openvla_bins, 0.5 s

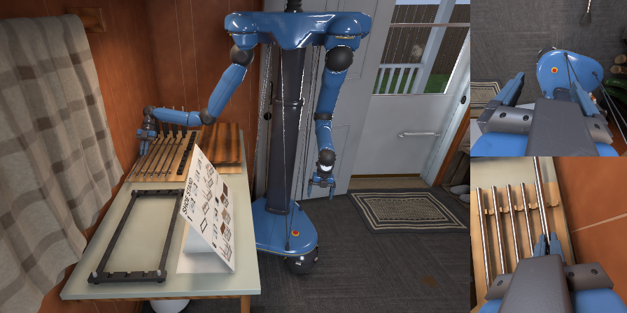R -491 -19 1421, -13 99 -6, -99 -13 -6, 10. L 424 194 1326, 1 86 50, -98 -9 16, 94. Base. Camera 1549, -1 -86 -50

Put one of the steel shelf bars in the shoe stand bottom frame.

160 170 50 128 129 120 0 128 128 128 128 128 128 255 128 128 128
